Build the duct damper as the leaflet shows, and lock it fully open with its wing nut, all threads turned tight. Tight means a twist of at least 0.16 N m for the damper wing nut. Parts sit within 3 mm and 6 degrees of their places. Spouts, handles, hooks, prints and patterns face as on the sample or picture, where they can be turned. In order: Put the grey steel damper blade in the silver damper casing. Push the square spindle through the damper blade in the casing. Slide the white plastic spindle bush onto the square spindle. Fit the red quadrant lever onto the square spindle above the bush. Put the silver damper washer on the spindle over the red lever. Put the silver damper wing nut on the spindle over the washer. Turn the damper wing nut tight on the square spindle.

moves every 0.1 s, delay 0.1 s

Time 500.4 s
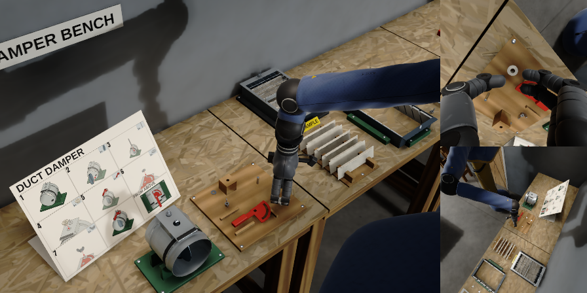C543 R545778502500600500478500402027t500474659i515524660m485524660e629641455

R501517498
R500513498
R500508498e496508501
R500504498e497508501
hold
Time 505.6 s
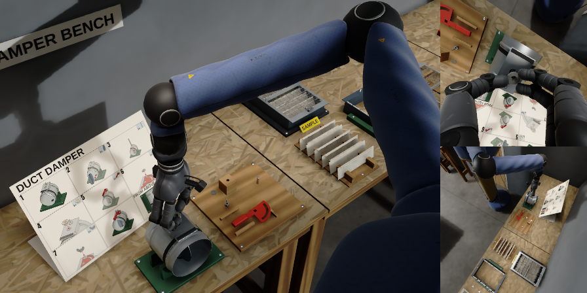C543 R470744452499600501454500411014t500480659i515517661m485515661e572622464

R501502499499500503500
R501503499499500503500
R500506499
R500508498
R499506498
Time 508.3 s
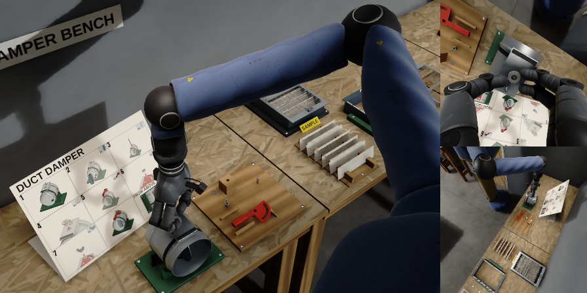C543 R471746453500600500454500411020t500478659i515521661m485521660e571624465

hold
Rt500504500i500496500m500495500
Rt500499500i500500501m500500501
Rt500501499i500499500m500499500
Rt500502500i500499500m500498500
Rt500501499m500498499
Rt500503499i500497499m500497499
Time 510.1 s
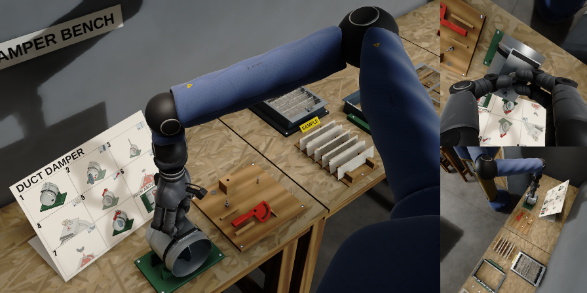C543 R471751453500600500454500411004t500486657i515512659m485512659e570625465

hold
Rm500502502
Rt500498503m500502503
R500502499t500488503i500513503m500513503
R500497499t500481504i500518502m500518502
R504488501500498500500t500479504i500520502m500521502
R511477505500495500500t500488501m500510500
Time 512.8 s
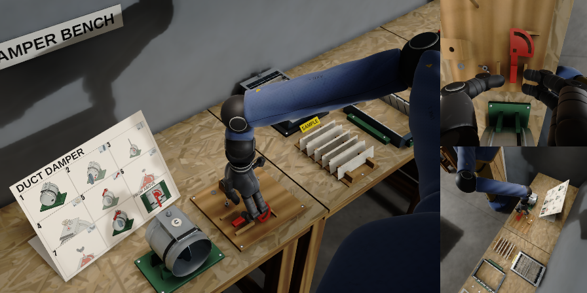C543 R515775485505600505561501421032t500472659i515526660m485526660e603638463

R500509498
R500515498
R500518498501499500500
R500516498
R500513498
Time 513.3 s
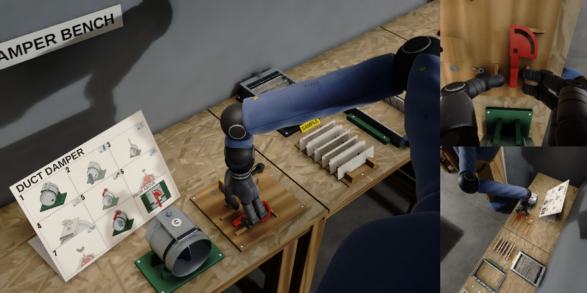C543 R515783485506600506561501421032t500472659i515526660m485526660e601640463

R501508499
R501504499
hold
R500499498
hold
hold
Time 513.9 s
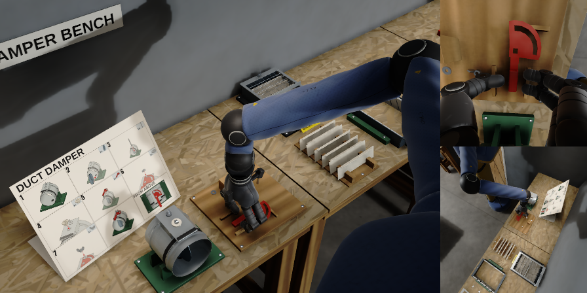C543 R515786485505600506561501421032t500472659i515526660m485526660e600642463

R500498499
R501498500
hold
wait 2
Rt500503500i500495500m500495500
hold
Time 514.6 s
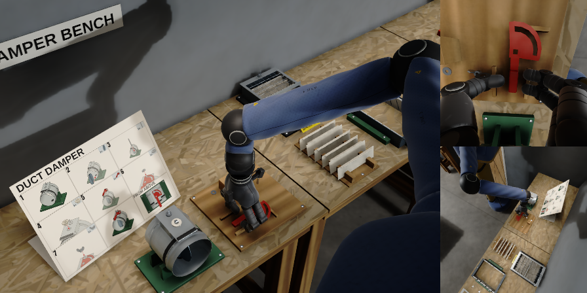C543 R515786485505600506561501421031t500472659i515526660m485526660e600642463

Rt500503499i500495500m500495500
Rt500504499i500495500m500495500
Ri500495500m500495500
Rt500503500i500495500m500495500
Rt500503500i500495500m500495500
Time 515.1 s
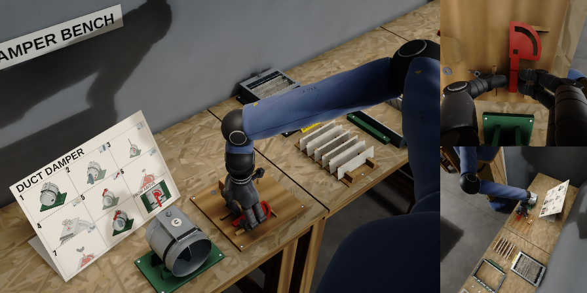C543 R515786485505600506561501421018t500477658i515518660m485518660e600642463

Rt500504500i500495500m500495500
Rt500504500i500495500m500495500
Rt500504500i500495500m500495500
Rt500504500i500495500m500495500
Rt500504500i500495500m500495500
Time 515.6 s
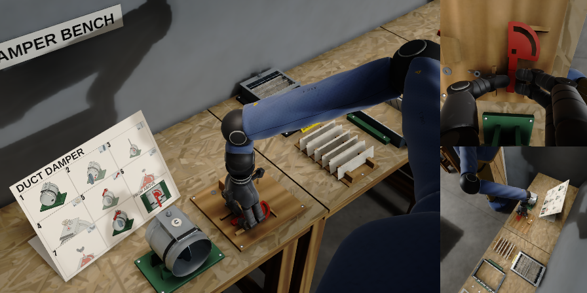C543 R515786485505600506561501421007t500482659i515511660m485511660e600642463

Rt500505500i500496500m500496500
Rt500505500i500500499m500500499
Rt500505500m500501500
Rt500504500
Rt500500499i500498499m500498499
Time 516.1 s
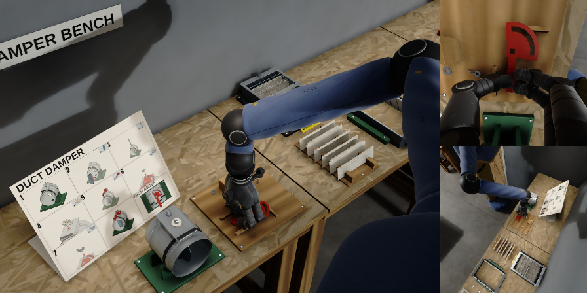C543 R515786485505600506561501421000t500489658i515510660m485510660e600642463

Rt500502498i500495499m500495498
Rt500504496i500493497m500492496
Rt500506496i500494497
Rt500505497i500495497m500494497
Ri500496498m500496498
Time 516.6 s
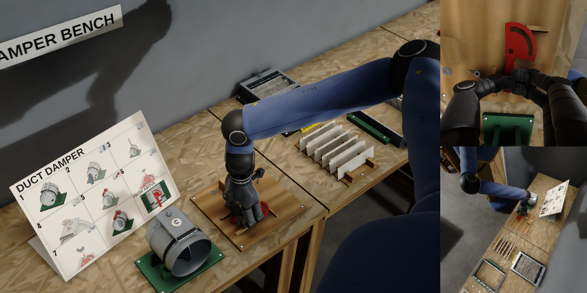C543 R515786485505600506561501421000t500492656i515505658m485505658e600642463

Rt500504498
Ri500496499
hold
Rt500502499i500498499m500498499
Rt500495501i500506501m500506501
Rt500486504i500515502m500515502
Rt500484503i500516502m500516502
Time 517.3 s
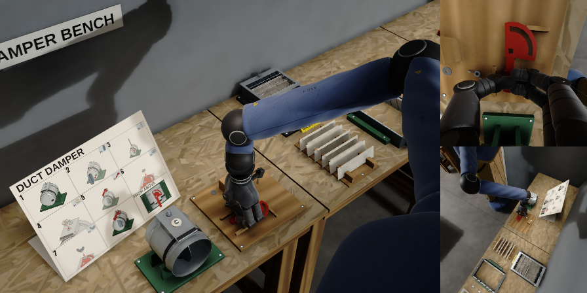C543 R515786485505600506561501421000t500492656i515505658m485505658e600642463

Ri500514501m500514501
Rt500492501
Rt500497500
Rt500500499
hold
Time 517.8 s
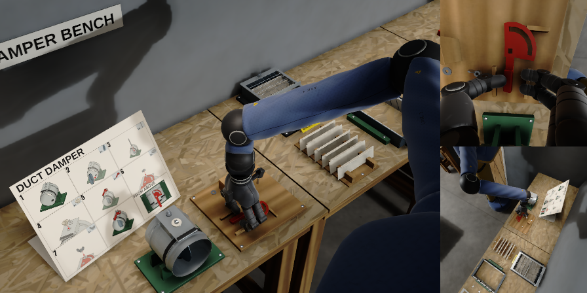C543 R515786485505600506561501421025t500475659i515522660m485522660e600642463

Rt500501500
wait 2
R499498498500500501500
R499498499
R499498499499500501500
R499498499498500502500
R498499499498500502500
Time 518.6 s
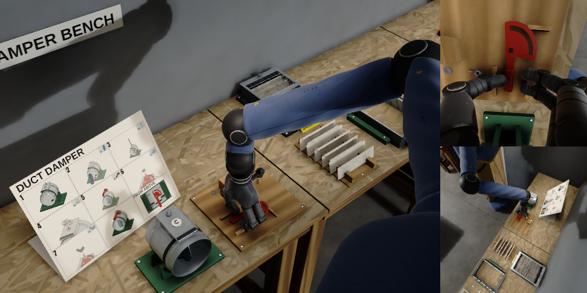C543 R515786485504600505561502421024t500476659i515523660m485523660e601642463

R498499500498500502500
R498499499498500502500
R498499499
R498501498499500501500
R499502498
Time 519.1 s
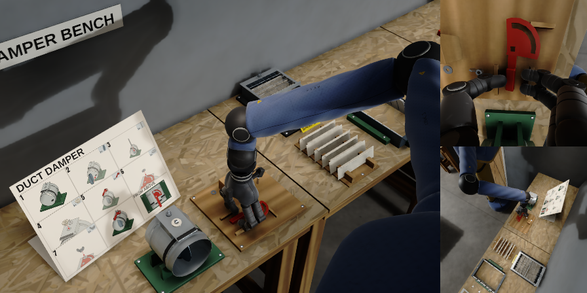C543 R513787486501600502561501421024t500476659i515523660m485523660e602643463

R500502498
hold
hold
hold
hold
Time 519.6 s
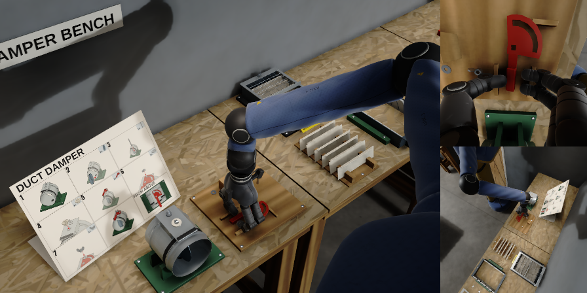C543 R513788486500600501561501421024t500476659i515523660m485523660e602643463

hold
R501499499
hold
hold
Rt500499500
hold
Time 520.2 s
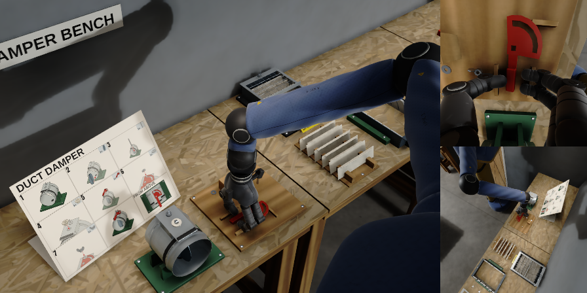C543 R513788486500600501561501421024t500476658i515523660m485523660e602643463

Rt500504500i500496500m500496500
Ri500495500m500495500
R501499498t500504500
R501499498t500498500i500495500m500495500
Ri500495500m500495500
Ri500495500
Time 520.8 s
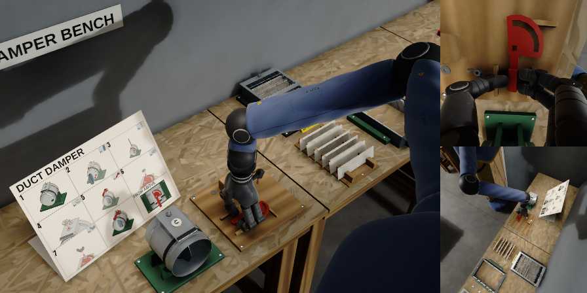C543 R513788486500600501561501421016t500480658i515518660m485518660e602643463

Ri500495500m500495500
Ri500495500m500495500
Ri500495500m500495500
Rt500503499i500499499m500500499
Rt500505499m500500499
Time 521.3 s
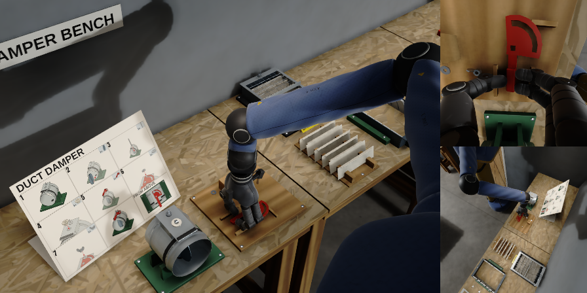C543 R513788485500600501561501421013t500476658i515511661m485512660e602643463

Rt500507498i500498498m500499498
R500500498t500505499m500497499
Ri500496498
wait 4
R500499498
R500496498
R500493498
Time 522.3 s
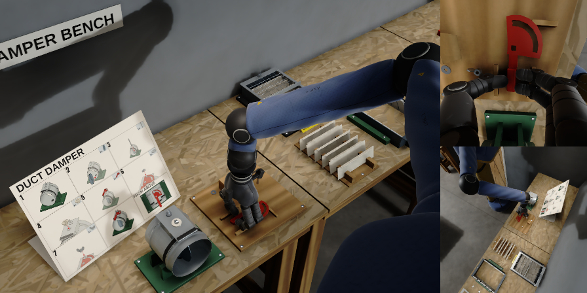C543 R513788486500600501561501421012t500479658i515513660m485513660e602643463

R501489499
R501487499t500505498i500496498m500497498
R500487498
R499490498t500507497i500494498m500495498
R500495499
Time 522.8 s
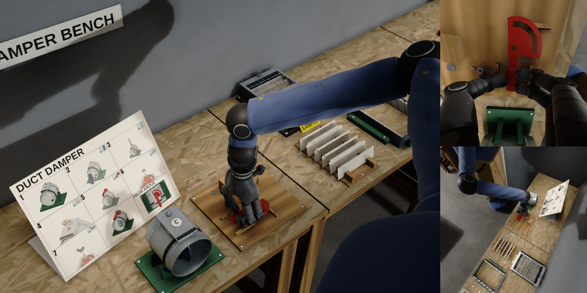C543 R513784485500600501561501421011t500479659i515512660m485512660e604642463

hold
Rt500508496i500493497m500494498
R500497498
R500492498t500510495i500493496m500494497
R500485498
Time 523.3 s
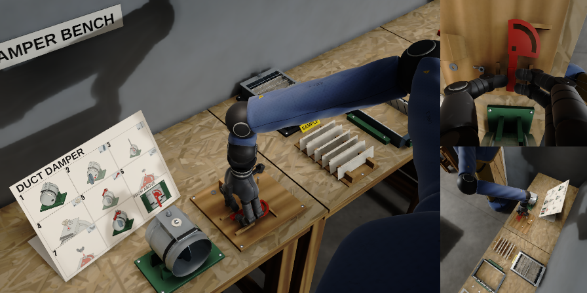C543 R513783486500600501561501421010t500479660i515511661m485511660e604642463

R500474498500497500500
R499464497500492501500t500511493i500492495m500493496
R497454494501483502500e514485496
R496448492501476502500e514482496
R493445489500471503500e516484495
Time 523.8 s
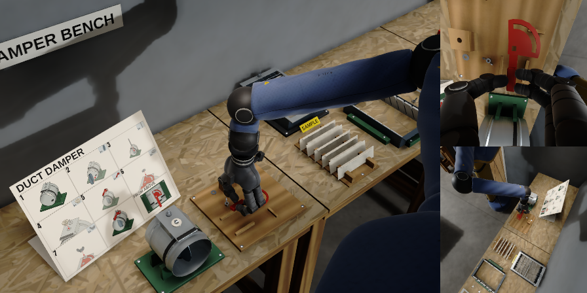C543 R513769485498600502571502429010t500479660i515511661m485512660e610637461

R491447487500469503500e512486496
R488455481501468503500e508491497
R482460476501467503500e503488499
R478472468501467503500e496492501
R474478463502467504500e493493501
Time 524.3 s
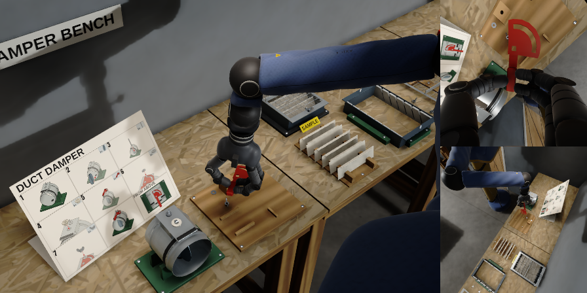C543 R507744477492600501597508477010t500479660i515511661m485511660e616630459

R471488458502468504500e487494503
R469494455502469504500e482496504
R469497455503470504500e478495505
R469499456503471504500
R472501459502474504500
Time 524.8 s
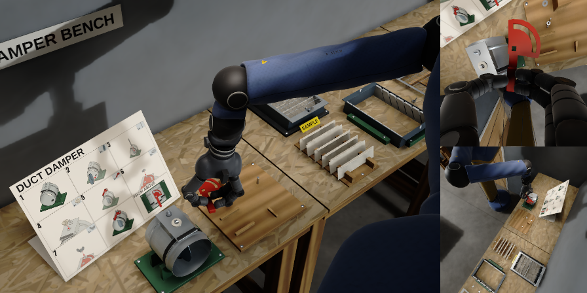C543 R491738456485599500593514535010t500479660i515511661m485511660e608626461

R476505465501478503500
R486509478501486502500
R495510491
R501507498
hold
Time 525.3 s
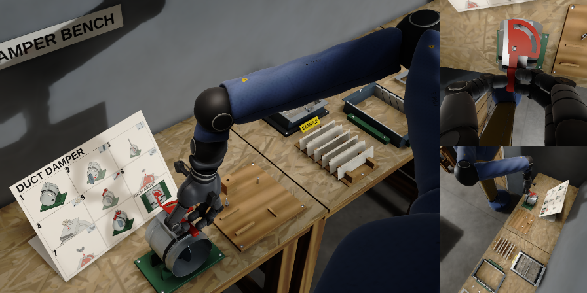C543 R481742442482598498576516563010t500479660i515511661m485511660e598626463

R500498499
Ri500493496m500494497
hold
hold
R499501498499500501500
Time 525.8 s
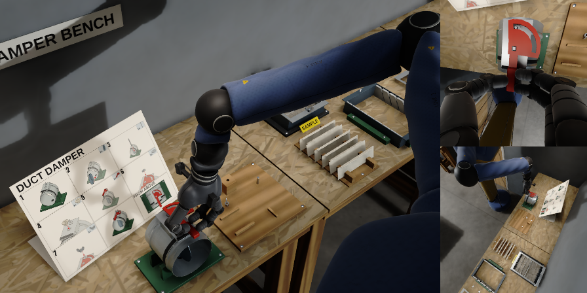C543 R481743443481598497576516563010t500479660i515512661m485512660e598626463

R499503497499500502500
R499505497e504503500
R500507498500500501500e502502500
R499507498
R500505498
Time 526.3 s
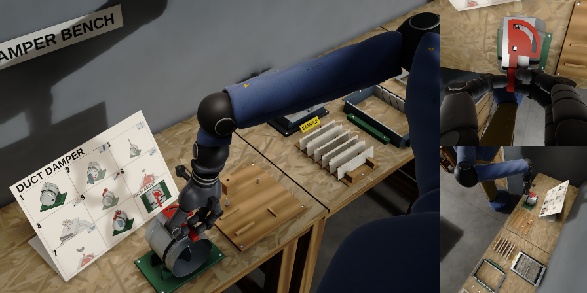C543 R480745442480598496576518562010t500479660i515512661m485512660e598627463

R501503498
R501502499
R500501499
hold
hold
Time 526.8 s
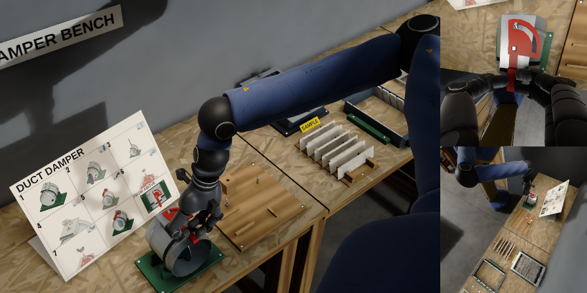C543 R480748442479598496576518562010t500479660i515512661m485512661e598628463

Rt500509494i500494497m500496498
Rt500503498i500498499m500498499
R500499498t500499500i500501500m500501500
Rt500497500i500502500m500502500
Rt500496500i500504500m500504500
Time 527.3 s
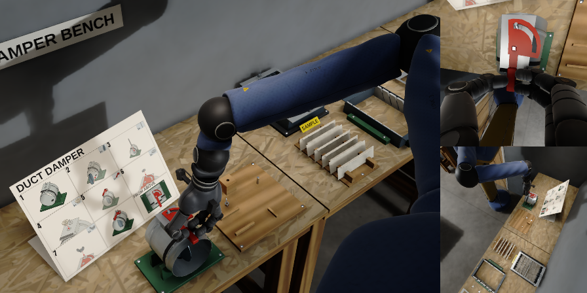C543 R480748442479598496576518562011t500479660i515512661m485512661e598628463

Rt500495500i500506500m500506500
Ri500510500m500509500
Rt500500499
Ri500505499
hold
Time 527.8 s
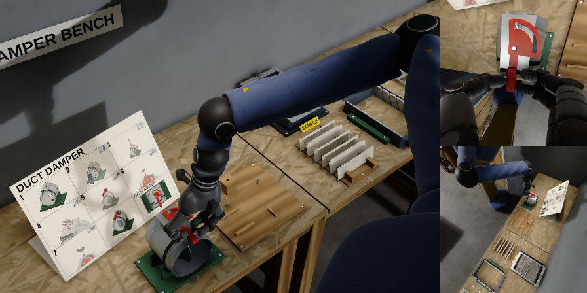C543 R480748442479598496576518562025t500474659i515522661m485521661e598628463

R500497498t500501500
R500492498
R501487500500502500500
R502482508499508499500
R503480519498516498500
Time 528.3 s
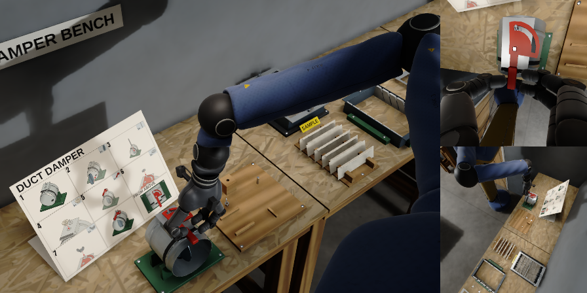C543 R481745443479598496577519561024t500475659i515522660m485522661e599628463

R504485530497524498500
R506493536497530497500e506500499
R506497540496533496500e502500500
R505496540496533496500e498499500
R505496540497533496500e497501501
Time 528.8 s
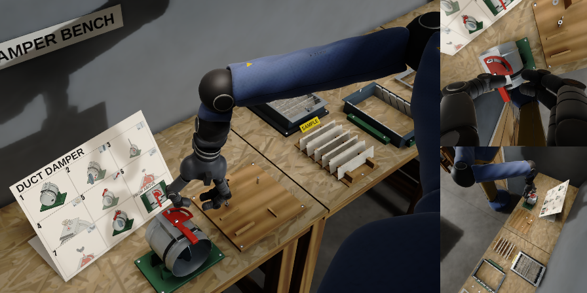C543 R483740461483599498597517516024t500476659i515522660m485522661e601626462

R506496539497532496500e496501501
R506497538497532497500e494500501
R506499538497533497500
R505503536497533497500
R505508534498532497500
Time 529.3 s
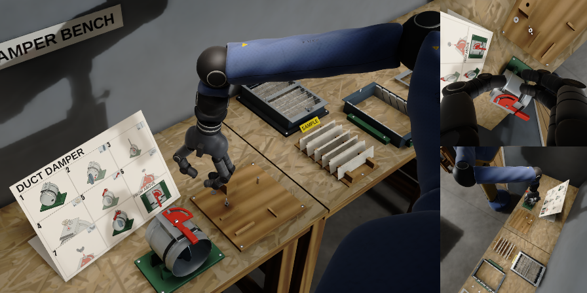C543 R487740482488599499590510457024t500476659i515522660m485522661e600626463

R504514531498533496500
R504518528499533496500e483508503
R503524526500533497500e482511503
R504528523500532497500e483514503
R504531521500533497500e481517503
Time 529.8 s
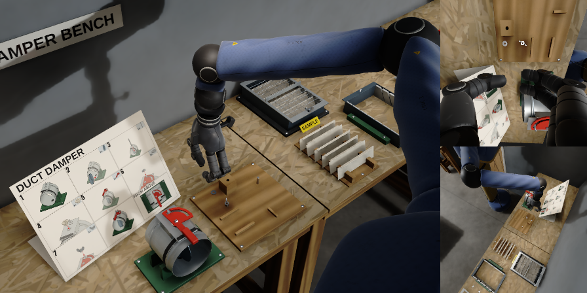C543 R489750499494600500550503413024t500476659i515522660m485522661e592630464

R504533521500533498500e479518502
R503534521500533498500
R503533521500532497500
R503532517500527498500
R502533512501521498500
